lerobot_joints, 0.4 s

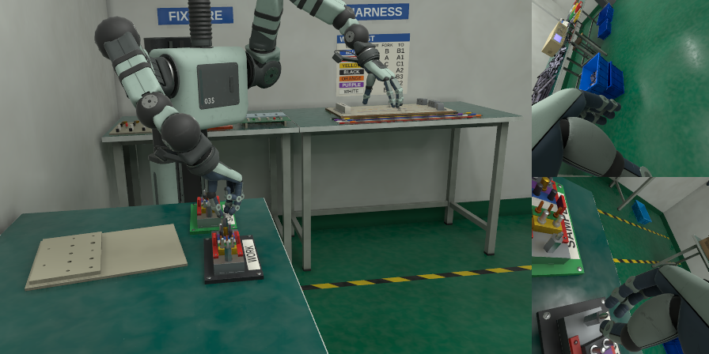R joints 121 34 8 74 -18 -58 -99, 529 -289 78, 1 -1 -100, -1 100 -1, 11, tips 11 27 104, 21 51 105, 5 51 104, -9 35 49. L joints 157 -15 -38 121 -40 -6 -5, 482 289 236, 0 0 -100, -100 0 0, 81, tips 13 10 103, 18 -89 104, 3 -89 105, -11 -90 102. Torso joints 688. Base. Camera 1299 -837 416, -73 63 -27, 66 75 -3
{"right_j1.pos": 120.9, "right_j2.pos": 33.7, "right_j3.pos": 7.9, "right_j4.pos": 74.2, "right_j5.pos": -18.3, "right_j6.pos": -57.6, "right_j7.pos": -99.3, "right_grip.pos": 14, "right_thumb_x.pos": 11.0, "right_thumb_y.pos": 27.4, "right_thumb_z.pos": 103.6, "right_index_x.pos": 20.9, "right_index_y.pos": 50.8, "right_index_z.pos": 105.0, "right_middle_x.pos": 4.9, "right_middle_y.pos": 51.1, "right_middle_z.pos": 104.4, "right_ring_x.pos": -8.8, "right_ring_y.pos": 35.0, "right_ring_z.pos": 49.2, "left_j1.pos": 156.8, "left_j2.pos": -14.6, "left_j3.pos": -38.5, "left_j4.pos": 120.7, "left_j5.pos": -39.9, "left_j6.pos": -6.0, "left_j7.pos": -5.2, "left_grip.pos": 100, "left_thumb_x.pos": 12.6, "left_thumb_y.pos": 10.3, "left_thumb_z.pos": 103.3, "left_index_x.pos": 17.7, "left_index_y.pos": -89.0, "left_index_z.pos": 104.3, "left_middle_x.pos": 3.4, "left_middle_y.pos": -89.5, "left_middle_z.pos": 105.3, "left_ring_x.pos": -10.5, "left_ring_y.pos": -90.1, "left_ring_z.pos": 102.1, "t1.pos": 687.9, "forward.pos": 0.0, "left.pos": 0.0, "turn_left.pos": 0.0}

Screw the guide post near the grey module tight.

{"right_j1.pos": 103.4, "right_j2.pos": 21.2, "right_j3.pos": 10.7, "right_j4.pos": 43.3, "right_j5.pos": -33.5, "right_j6.pos": -96.0, "right_j7.pos": -124.9, "right_grip.pos": 17, "right_thumb_x.pos": 11.7, "right_thumb_y.pos": 26.6, "right_thumb_z.pos": 104.0, "right_index_x.pos": 20.4, "right_index_y.pos": 52.5, "right_index_z.pos": 105.1, "right_middle_x.pos": 4.9, "right_middle_y.pos": 52.2, "right_middle_z.pos": 105.3, "right_ring_x.pos": -8.8, "right_ring_y.pos": 33.5, "right_ring_z.pos": 54.2, "left_j1.pos": 157.0, "left_j2.pos": -14.6, "left_j3.pos": -38.5, "left_j4.pos": 120.8, "left_j5.pos": -40.0, "left_j6.pos": -6.1, "left_j7.pos": -5.3, "left_grip.pos": 100, "left_thumb_x.pos": 12.6, "left_thumb_y.pos": 10.3, "left_thumb_z.pos": 103.3, "left_index_x.pos": 17.7, "left_index_y.pos": -89.0, "left_index_z.pos": 104.3, "left_middle_x.pos": 3.4, "left_middle_y.pos": -89.5, "left_middle_z.pos": 105.3, "left_ring_x.pos": -10.5, "left_ring_y.pos": -90.1, "left_ring_z.pos": 102.1, "t1.pos": 687.2, "forward.pos": 0.0, "left.pos": -0.1, "turn_left.pos": 0.0}
